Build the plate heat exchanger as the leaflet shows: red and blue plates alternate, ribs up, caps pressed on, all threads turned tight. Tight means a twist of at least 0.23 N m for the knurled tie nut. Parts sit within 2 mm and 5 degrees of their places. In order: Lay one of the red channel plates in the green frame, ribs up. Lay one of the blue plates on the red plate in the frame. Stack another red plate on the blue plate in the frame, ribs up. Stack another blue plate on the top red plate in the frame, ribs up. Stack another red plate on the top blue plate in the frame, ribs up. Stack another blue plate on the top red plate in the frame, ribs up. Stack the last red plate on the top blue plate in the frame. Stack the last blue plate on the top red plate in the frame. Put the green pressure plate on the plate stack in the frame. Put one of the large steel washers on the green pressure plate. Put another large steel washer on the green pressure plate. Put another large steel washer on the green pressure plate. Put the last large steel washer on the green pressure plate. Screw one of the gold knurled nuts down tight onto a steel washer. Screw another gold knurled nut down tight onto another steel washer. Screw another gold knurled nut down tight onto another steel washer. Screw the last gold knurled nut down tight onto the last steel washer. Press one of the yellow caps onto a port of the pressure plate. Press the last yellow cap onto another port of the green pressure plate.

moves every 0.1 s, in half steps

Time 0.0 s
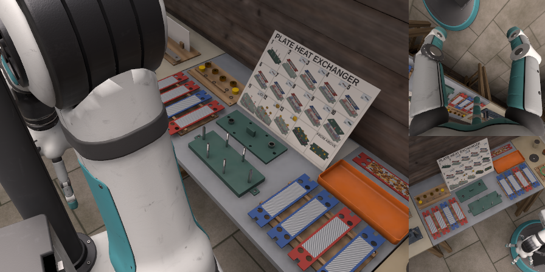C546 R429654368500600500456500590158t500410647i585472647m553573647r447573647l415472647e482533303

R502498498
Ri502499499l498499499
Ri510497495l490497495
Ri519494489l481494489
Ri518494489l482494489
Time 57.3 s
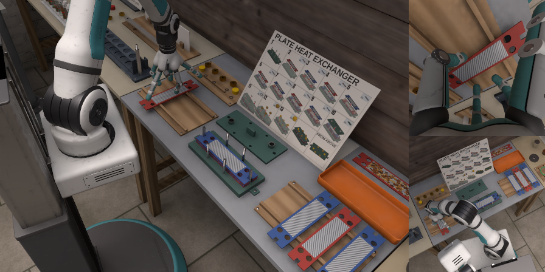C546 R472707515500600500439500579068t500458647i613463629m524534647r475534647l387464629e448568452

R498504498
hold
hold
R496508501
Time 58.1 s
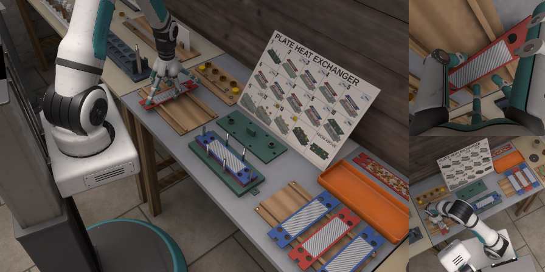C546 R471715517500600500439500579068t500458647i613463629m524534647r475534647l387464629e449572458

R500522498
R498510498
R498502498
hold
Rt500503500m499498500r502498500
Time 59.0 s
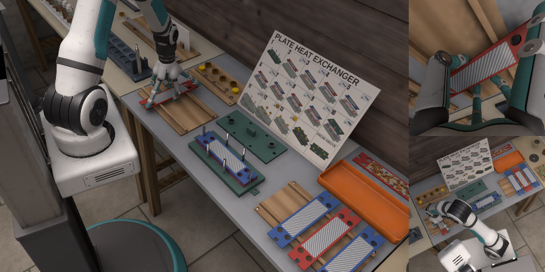C546 R471718517500600500439500579060t500461648i613463629m522531647r478531648l387464629e449573460

Rt500506498i498501502m498497499r503496498l503501503
Ri496501504r502496498l505501504
Ri497501503l506501505
Ri497501503l506502505
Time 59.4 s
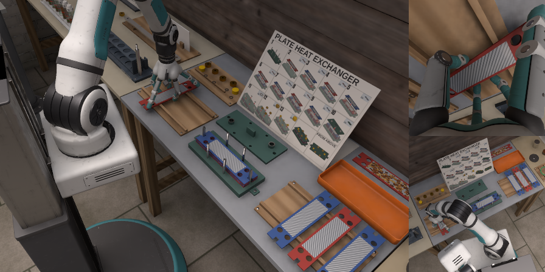C546 R471718517500600500439500579059t500462647i609464633m522531647r478531647l391465632e449573460

Rl505502504
Ri498501502l505502504
R500494498l505502504
R500480498
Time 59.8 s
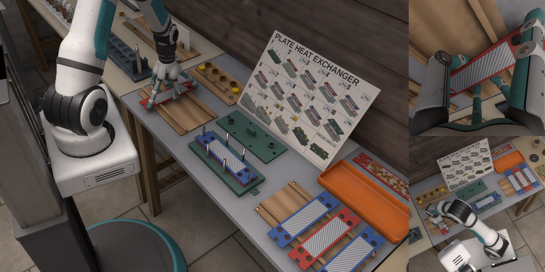C546 R471717517500600500439500579059t500462647i607465635m522531647r478531647l396467637e449573459

R501462496
R502444490500504500500
R507434483500508500500
R515436472500514500500
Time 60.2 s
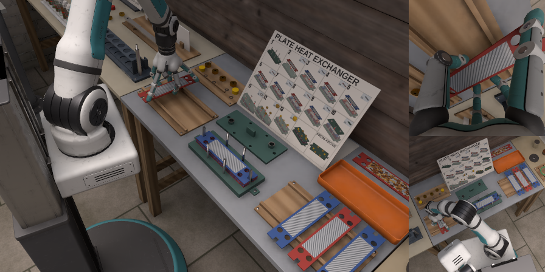C546 R472707515500600500441500581059t500462647i607466635m522531647r478531647l398467638e447567452

R523446461500520500500
R528460454500524500500
R531470450500526500500
R534480443498530500500
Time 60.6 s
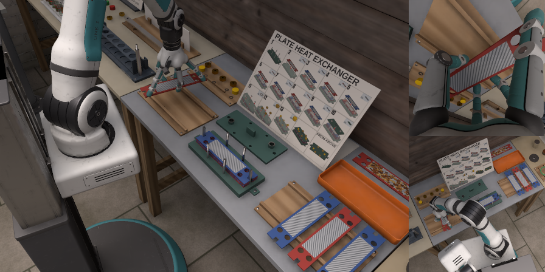C546 R478698506500600501456499590059t500462647i607466635m522531647r478531647l398467638e447562442

R539484438498534500500
R539490436500536500500i499500501m499496499r501495499l502500501
R540494434500536500500
R540496434500536500500
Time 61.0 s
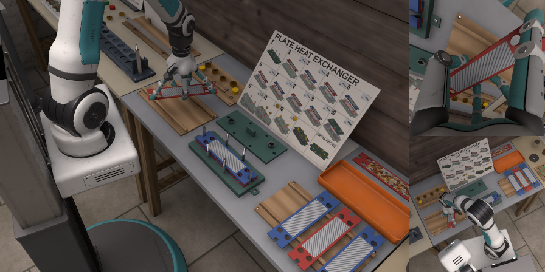C546 R487696492500600501482499598059t500462647i606465635m522530647r478530647l399467638e448559434

R542498434498534498500
R542498434498534498500
R539498436500536500500
R539498436500536500500
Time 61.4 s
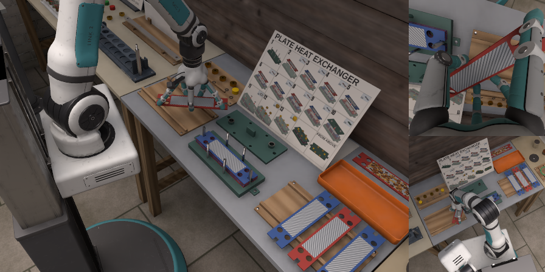C546 R496696478500600501509499600059t500462647i606465635m522530647r478530647l399467638e449557428

R540498434498534500500
R540496434498534500500
R540498434500536498500
R540498434500536498500
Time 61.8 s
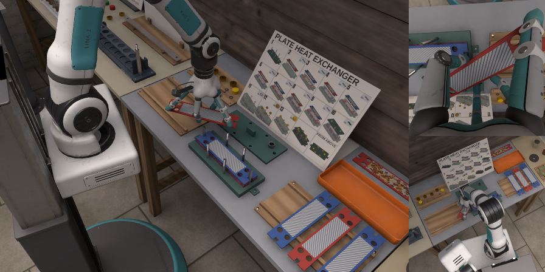C546 R505696464500600501535499593059t500462647i606465635m522530647r478530647l399467638e451557422

R540498434498536500500
R541498436498534500500
R541498436500534500500
R540498434500536500500
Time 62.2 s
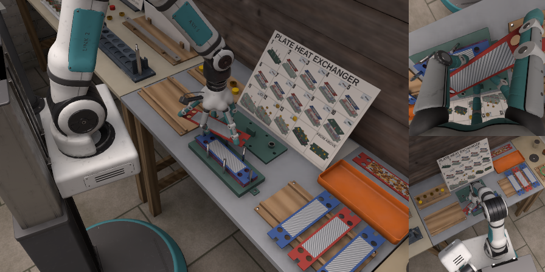C546 R514696450500600501559499581059t500462647i606465635m522530647r478530647l399467638e454557418

R537498435498536500500
R534498443498530500500
R530500452498524498500
R520504467498516498500
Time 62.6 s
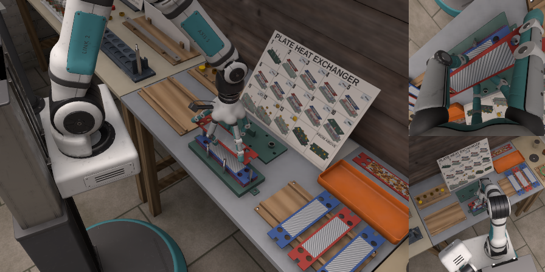C546 R522696438500600500576500565059t500462647i606465635m522530647r478530647l399467638e457557415

R509508481500510500500
R501504492500504500500
hold
R498498500
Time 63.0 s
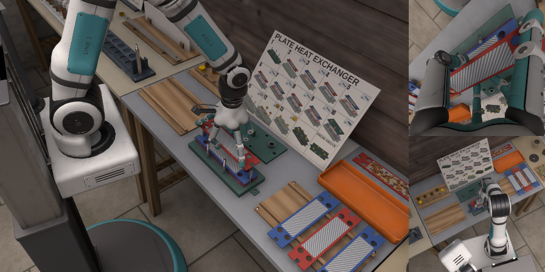C546 R523697435500600500579500561059t500462647i606465635m522530647r478530647l399467638e459558415

hold
hold
hold
R498510498
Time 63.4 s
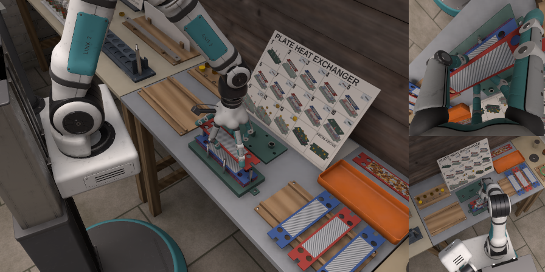C546 R523697436500600500579500561059t500462647i606465635m522530647r478530647l399467638e459558415

R500522498
R500530498
R500532498
R498536498
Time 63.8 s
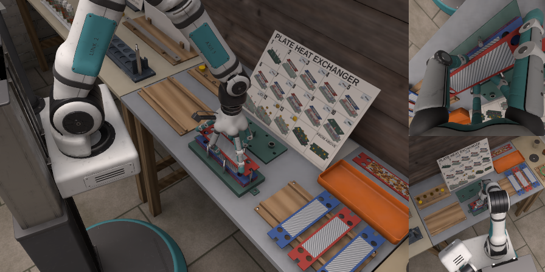C546 R523705435500600500579500561059t500462647i606465635m522530647r478530647l399467638e464560417

R498538498
R498538498
R498536498t500504499i501500500m499497499r500496499
R498522498t500501500i499500500m500499500r500499500
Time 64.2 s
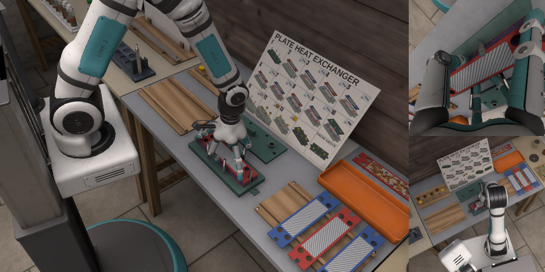C546 R523713435500600500579500561059t500462647i606465635m522530647r478530647l398467638e471564419

Rt500499500i499500500m500501500r500501500l499500500
Rm501501500r499501500l501501501
Rt500499500m501501500r499501500
Rt500499500i502500499m502501500
Rt500497500m503503500r497503500l501500500
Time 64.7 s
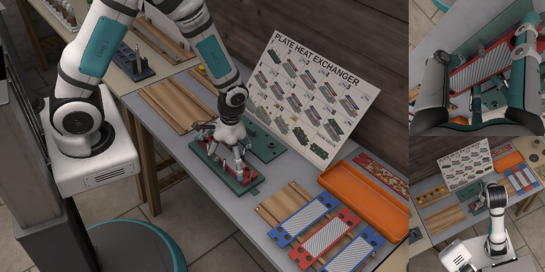C546 R523713435500600500579500561062t500460647i604466637m522532647r478532647l398466638e472564419

Rt500496500m503503500r496504500l501501501
Ri502499498l502501501
Ri502499498m501501500r499501500
hold
Ri503499498l502501502
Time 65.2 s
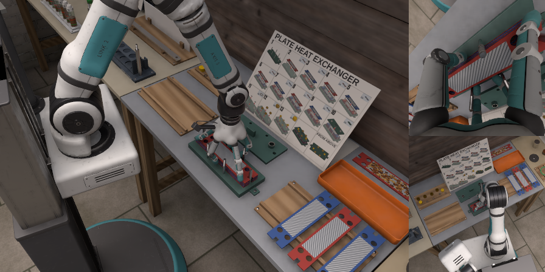C546 R523713435500600500579500561071t500456647i605466636m525535647r475535647l398466637e472564419

Rl503501502
Ri503499497
Ri501500499
R498496498i500500501l503501502
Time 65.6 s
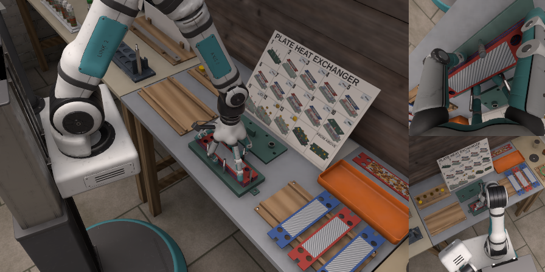C546 R523713435500600500579500561070t500456647i607465634m525535647r475535647l398467638e472564419

R498480498
R498462498
R504436490500506500500l500500501
R509420481500512500500l499500499
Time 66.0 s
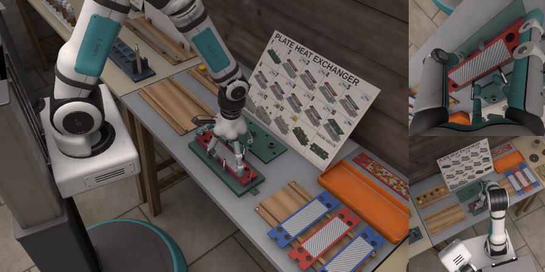C546 R523705435500600500580500560070t500456647i606465635m525535647r476536647l400467639e465561417

R516426464502522500500l499500499
R523442447500532500500
R530462442500538500500t500501500i503499497l494498496
R530478444500538500500i505499496l492497494
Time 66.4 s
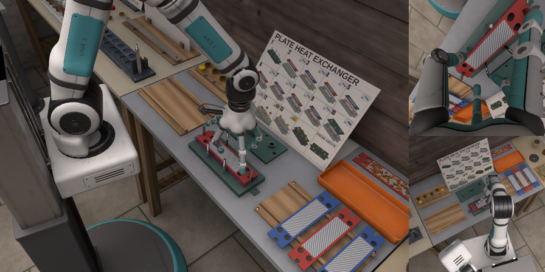C546 R528692425501600500591499541070t500456647i606465635m525535647r475535647l399467638e458557411

R530490444500536502500t500501499i504499496l491497493
R530496444500536500500t500501499i507498494r500499499l493498494
R530500444498536500500i504499496l495499496
R533498447498536500500l497499497
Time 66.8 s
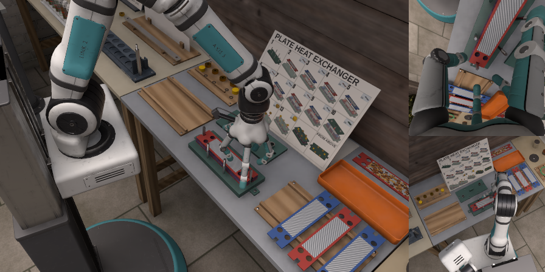C546 R535691413500600500599500514069t500458647i610464632m525535647r476534647l389464631e461558408

R535498451500538500500i504499496l498499498
R537498451500538500500i502499498
R540500454498536500500
R544500457498536500500
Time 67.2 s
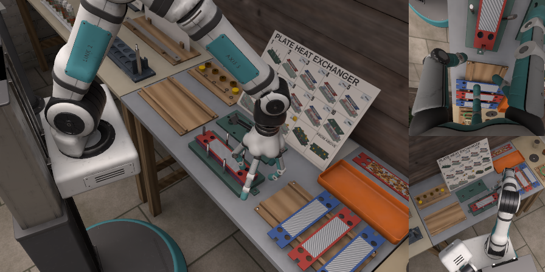C546 R544691402500600500599500485068t500458647i609465633m525535647r475534646l388463629e468561405

R545498459500536498500i504499496
R547498459500536498500
R551498462500536500500
R553500464500536500500
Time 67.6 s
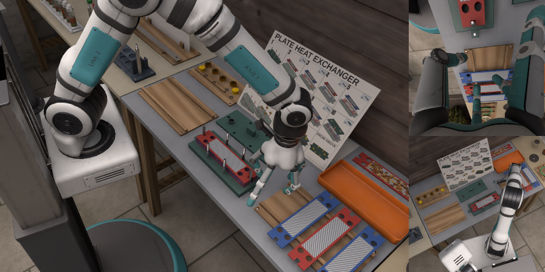C546 R555691394500600501591501458068t500458647i609465633m525535647r475534646l388463629e475565401

R554502467498536500500
R556504467498536498500
R556512467500536498500
R554524467500536500500
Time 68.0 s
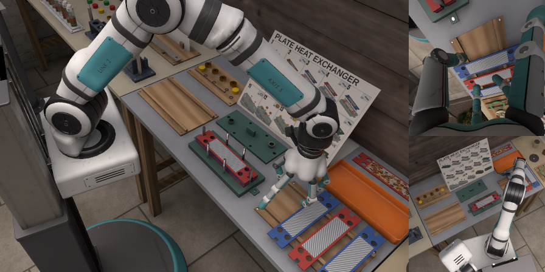C546 R567693386500600500576500435068t500458647i609465632m525535647r475534646l388463629e484572398

R547546471500532500500
R538562478500526498500
R523558486498516498500
R507542493
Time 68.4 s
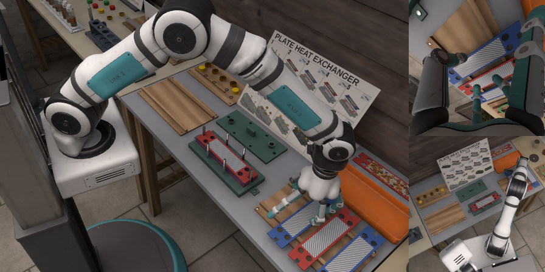C546 R576705381499600500561501421068t500458647i609465632m525535647r475534646l388463629e495582395

R500520500
R496506501500500498500
hold
hold
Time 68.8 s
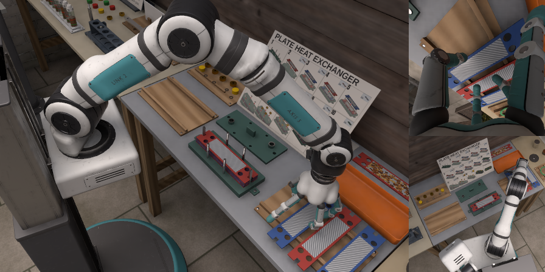C546 R576708381500600500561500421068t500458647i609465632m525535647r475534646l388463629e496584394

R500496500
hold
R498504500
R500518498500502500500
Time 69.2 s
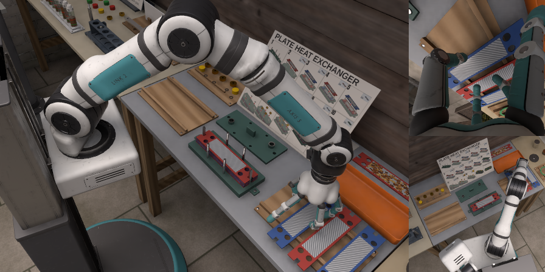C546 R576708381500600500561500421068t500458647i609465632m525535647r475534646l388463629e496584394

R501528496
R498536498500502500500
R498534500
R498526500
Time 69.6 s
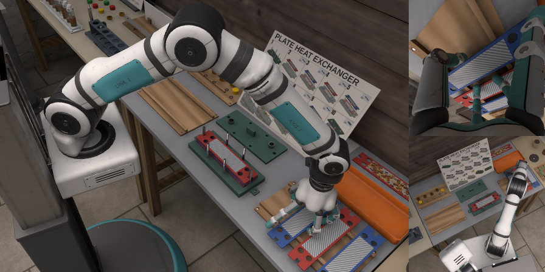C546 R577716381500600500560500420068t500458647i609465632m525534647r475534646l388463629e499588394

R498514500
hold
hold
Rt500502500m498499500r501500501
Rt500505500m497496500r503497501
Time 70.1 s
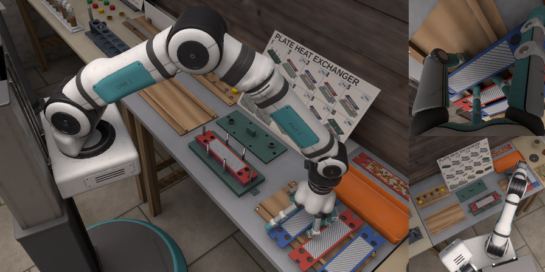C546 R577718381500600500560500420067t500459646i609465632m524534647r476533647l388463629e500589394

hold
Rt500505500m497496500r503496500
Rt500499500m497496500r503495500
Rt500503499i503499497m499498499r502497499l500500501
Rt500505498i501499499m498497498r502497498l504501504
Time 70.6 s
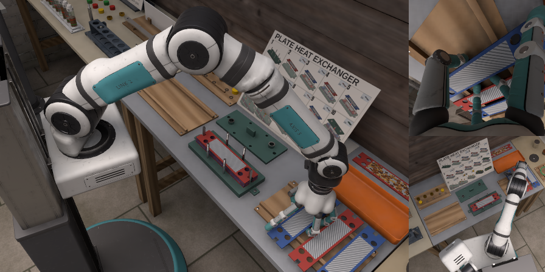C546 R577718381500600500560500420059t500461647i609465633m522530647r479530647l387463629e500589394

Rt500507499i499500501m499497499r502497499l506502505
Rt500506499i498500502r501497499
Rl503501502
Ri498501502r501496499
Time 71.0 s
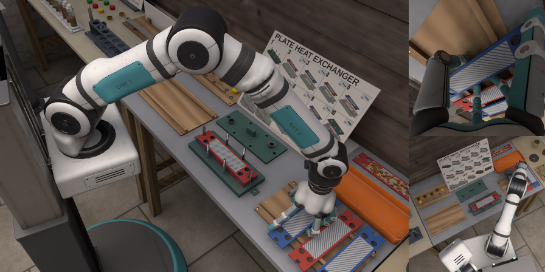C546 R577718381500600500560500420059t500462647i607465635m522530647r479531647l397466637e500589394

hold
hold
Ri499500501l498500498
R498498502
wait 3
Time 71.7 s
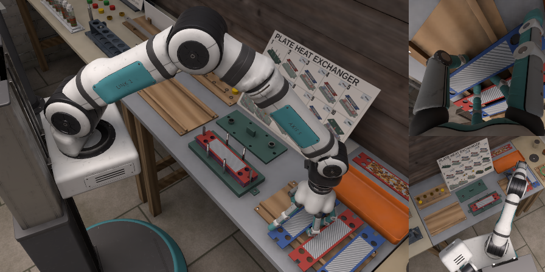C546 R577718381500600500560500420059t500462647i606465635m522530647r479531647l397466638e500589394

R498482500
R498462502
R493442505500496500500
R488430508500492500500m499496499r500495499
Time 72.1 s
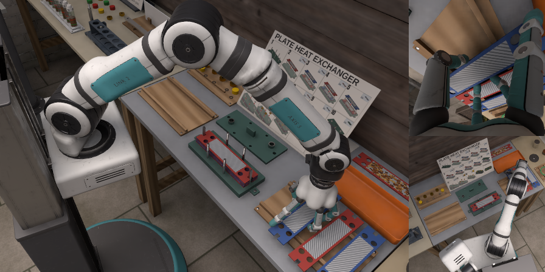C546 R576711381500600500561500421059t500462647i606465635m522530647r479531647l398467639e497585394

R481434517500486500500
R473444526500480500500
R468460531500476500500
R466470533500472500500
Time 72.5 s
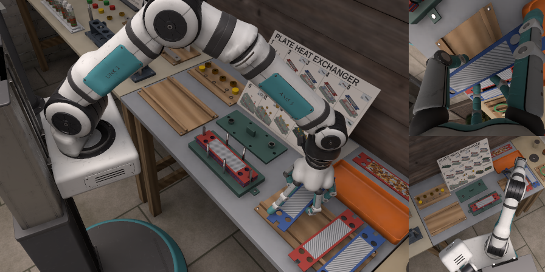C546 R571699386501600500572500430059t500462647i606465635m522530647r478530647l398467639e489576398

R461478536500468500500
R459484540500466500500
R456490543500466502500
R456494543500466502500
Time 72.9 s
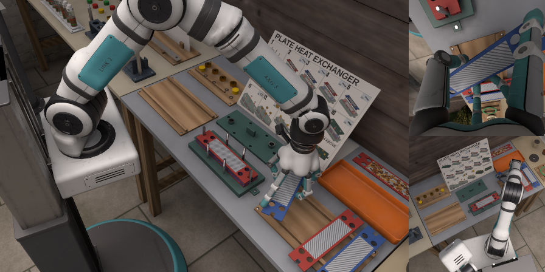C546 R563696395500600500587499451059t500462647i606465635m522530647r478530647l398467639e482570402

R457498541502464500500
R457498541502464500500
R457496541500464500500
R457498541500464500500
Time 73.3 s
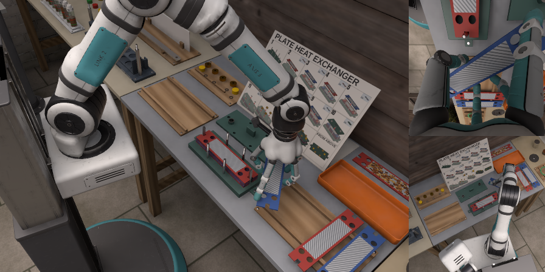C546 R553695405501600500597499477059t500462647i606465635m522530647r478530647l398467639e476566405

R457498541500466500500
R457498541500466500500
R457498541502464502500m500496499r500496499
R457498541502464502500
